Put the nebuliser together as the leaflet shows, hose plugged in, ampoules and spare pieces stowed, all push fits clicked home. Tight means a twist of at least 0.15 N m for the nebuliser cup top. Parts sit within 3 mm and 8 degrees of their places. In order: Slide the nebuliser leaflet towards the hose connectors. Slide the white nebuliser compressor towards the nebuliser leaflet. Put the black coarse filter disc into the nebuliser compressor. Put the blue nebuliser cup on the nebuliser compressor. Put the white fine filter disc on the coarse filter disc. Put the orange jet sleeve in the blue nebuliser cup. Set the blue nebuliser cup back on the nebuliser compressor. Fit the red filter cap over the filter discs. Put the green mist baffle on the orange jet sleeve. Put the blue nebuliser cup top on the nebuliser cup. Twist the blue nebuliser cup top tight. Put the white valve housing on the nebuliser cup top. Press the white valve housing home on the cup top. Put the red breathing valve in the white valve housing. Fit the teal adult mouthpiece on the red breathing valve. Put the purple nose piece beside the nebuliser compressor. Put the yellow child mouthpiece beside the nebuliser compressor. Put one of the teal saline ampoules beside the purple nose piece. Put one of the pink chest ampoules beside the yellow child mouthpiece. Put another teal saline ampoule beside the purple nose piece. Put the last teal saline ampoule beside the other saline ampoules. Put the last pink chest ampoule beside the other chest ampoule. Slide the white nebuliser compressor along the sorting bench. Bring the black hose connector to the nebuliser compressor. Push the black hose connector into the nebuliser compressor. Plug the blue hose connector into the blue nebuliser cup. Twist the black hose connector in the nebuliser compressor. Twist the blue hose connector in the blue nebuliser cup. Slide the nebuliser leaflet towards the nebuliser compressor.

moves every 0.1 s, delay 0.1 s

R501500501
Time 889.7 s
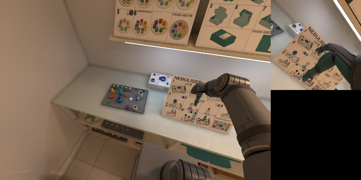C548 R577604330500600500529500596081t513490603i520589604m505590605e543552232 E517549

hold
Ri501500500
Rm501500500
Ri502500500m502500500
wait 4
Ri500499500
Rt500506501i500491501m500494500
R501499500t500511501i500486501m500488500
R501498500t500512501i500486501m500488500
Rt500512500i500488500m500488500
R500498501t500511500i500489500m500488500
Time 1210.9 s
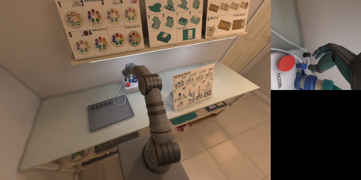C549 R480649425526592531424499565030t513518604i521560606m506561606e515577327 E481549

R488501515508475496500
R492507512506483498500
R496513507503491499500
R498512503
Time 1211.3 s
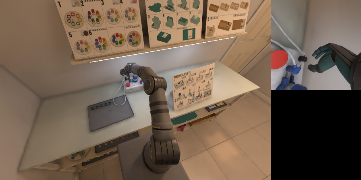C549 R476649430520587545408500540030t513518604i521560606m506561606e521584332 E481549

hold
hold
hold
hold
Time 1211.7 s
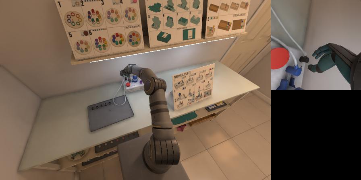C549 R475652431519587546407500537030t513518604i521560606m506561606e522587333 E481549

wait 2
R500503500
R500507500500499500500
R500511500
R500513500
R500513500
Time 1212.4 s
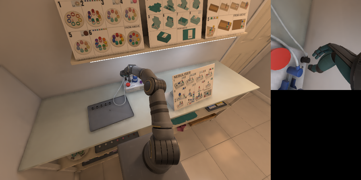C549 R475653431518587546407500537030t513518604i521560606m506561606e522588334 E481549

R500513500
R500511500
R501509500
R501505500
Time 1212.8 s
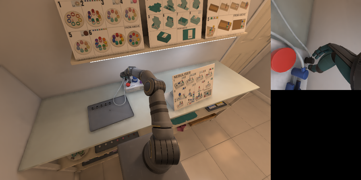C549 R475658431518587546407500537030t513518604i521560606m506561606e522590334 E481549

hold
hold
hold
Rt500502500i499496500m500497500
Rt500504500i499494500m500494500
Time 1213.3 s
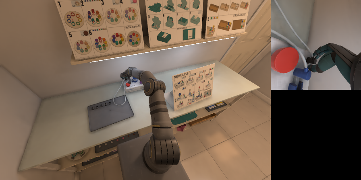C549 R475660431518587546407500537030t513518604i521560606m506561606e522591335 E481549

Rt500504500
Rt500504501i500494500m500494500
Rt500504501i500494500m500494500
Rt500504500i500494500m500494500
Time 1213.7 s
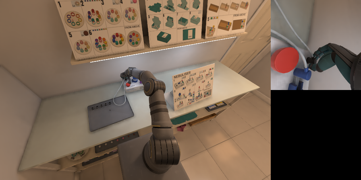C549 R475660431518587546407500537020t513522604i520554606m506555606e522591335 E481549

Rt500506500m500494500
Rt500507499i500499499m500494499
Rt501512496i499493497m499495497
Rt502521491i498488495m499491494
R500500500500502500500t502521491m499490494
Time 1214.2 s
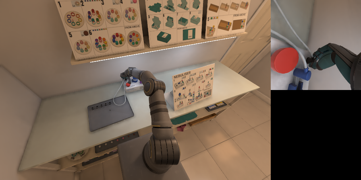C549 R475660431518587546407500537012t513526605i520551606m506549606e522591335 E481549

R499500500500509500500t502521492i498488496
R499501500500518500500
R498502501500531499500
R499502502500541499500t504522492i497488496m499489495
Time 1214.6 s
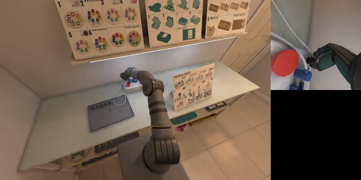C549 R475660431521587545410500543010t512527604i521549605m505549605e519589334 E481549

R499500503500548500500t505525490i497487495m499487494
R499499504501550500500t508527488i496486494m499486493
R499498504502544499500t509528488i496485494m500485493
R499498503502535499500
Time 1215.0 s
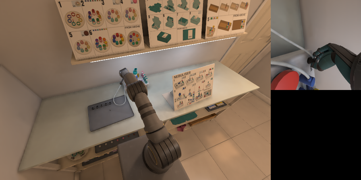C549 R475661431537587532433501574009t508528604i521548605m504549605e498591329 E481549

R500498502502522499500t508528487i497484493m502487493
R500499501
hold
hold
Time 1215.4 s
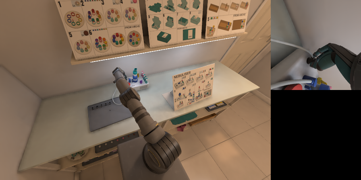C549 R475660431546587517465500593008t511527604i520549606m501547605e492601327 E481549

hold
hold
Rt503515495i499491497m503493497
R501498501t499500500i500499500m500499500
Rt500499500i500501500m499501500
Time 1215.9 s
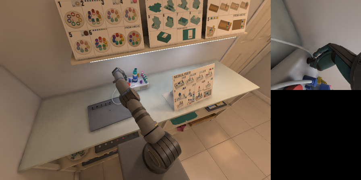C549 R475660431547587517466500594008t511527604i520549606m501547605e491602327 E481549

R501496500t500499500i499502500m499501500
R501488500t500499499i499502499m499502499
R503477499t500499500i499503500m499503500
R509467493499497502500t501493499i500509499m501510500
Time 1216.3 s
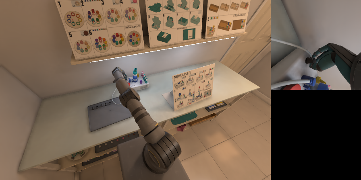C549 R475658431547587517466500594014t511524604i519552606m501549605e491601327 E481549

R518464485498492504500t501493500m502510501
R527471477496485507500t501495500i501506500m504508500
R530481473495480509500t501499500m503504500
R526491478494478510500m503502499
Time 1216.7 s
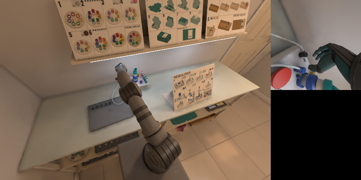C549 R481648427541589519457500590029t512518604i520560605m503559605e493586324 E481549

R519496487494480510500m502501500
R511502496496485507500
R506508501
R503509502
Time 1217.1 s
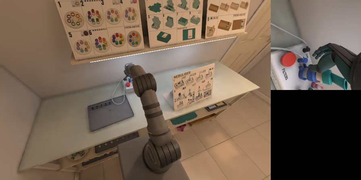C549 R485647423529593521441500581029t512518604i520561606m505560605e507573323 E481549

R501507501499499501500
hold
hold
hold
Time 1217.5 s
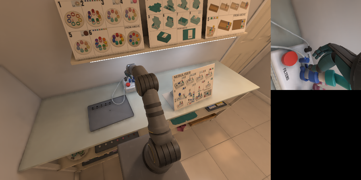C549 R486650423527594521438500579029t512519604i520561606m506560605e510574324 E481549

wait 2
R500503500
R498507500
R498511500
R499513500500499501500
R500514500
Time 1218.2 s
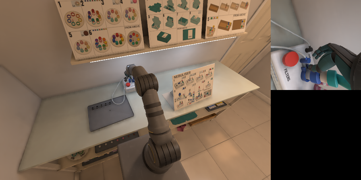C549 R486651423527594521438500579029t512519604i520561606m506560605e510575325 E481549

R501513500
R500511500500500500500
R500509500
hold
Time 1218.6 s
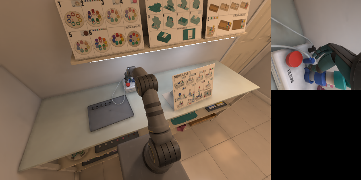C549 R485656423526594521438500578029t512519604i520561606m506560605e510577326 E481549

hold
hold
hold
Rt500502501i500497500m500497500
Rt500504501i500494500m500495500
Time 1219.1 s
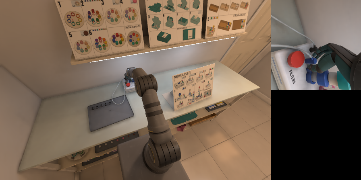C549 R485657423527594521438500578029t512519604i520561606m506560605e510578327 E481549

Rt500504500m500495500
Rt500505500i500494500m500495500
Rt500505500i500494500m500495500
Ri500494500m500495500
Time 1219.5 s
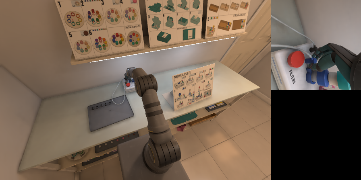C549 R485657423527594521438500578018t513523605i520554606m506554605e510578327 E481549

Rt500505500i500494500m500495500
Rt500500499i500499500m500495500
Rt500506498i499496498m500498499
Rt502518494i498491496m499494496
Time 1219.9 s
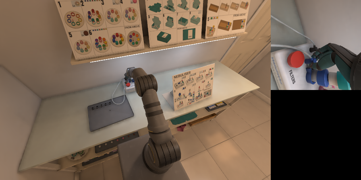C549 R485657423526594521438500578013t512524605i521550606m506550606e510577327 E481549

Rt503528489i497486495m499489494
Rt504531486i497485494m499488493
R500500500500501500500t503529487
R500500500500509500500i497484493m499488494
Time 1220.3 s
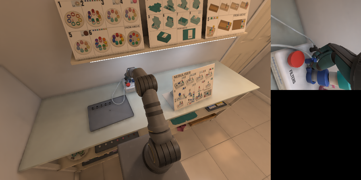C549 R485657423527594521438500578010t513527604i520550606m505549605e510578327 E481549

R500501501499519500500
R500501502499532500500
R500501503500541500500
R499500503501540499500
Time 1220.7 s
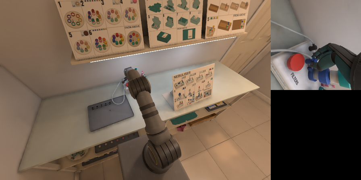C549 R485658423529594516451500587009t511527604i520549605m505549605e503579325 E481549

R499499502501534499500
R500499501501522499500t509528487i498487494m500487493
hold
hold
